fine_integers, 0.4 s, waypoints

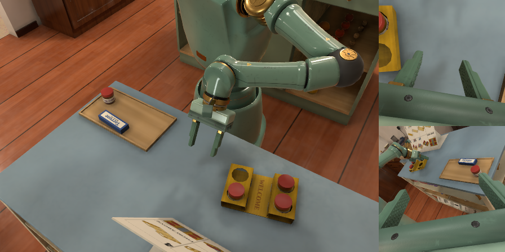R 373 -223 1094, 41 85 -34, 78 -52 -36, 110. L 483 399 867, 45 15 -88, 32 -95 1, 59. Base. Camera 836 835 1568, -39 -55 -74, -78 62 -4
37304,-22274,109369,-19389,-7408,-10562,11000,48301,39894,86679,-29344,-4914,-7413,5888,0,0,0

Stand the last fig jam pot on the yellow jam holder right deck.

37298,-22287,109367,-19375,-7409,-10567,11000,52610,25824,86908,-29997,-2506,-7752,5899,0,-2,-2
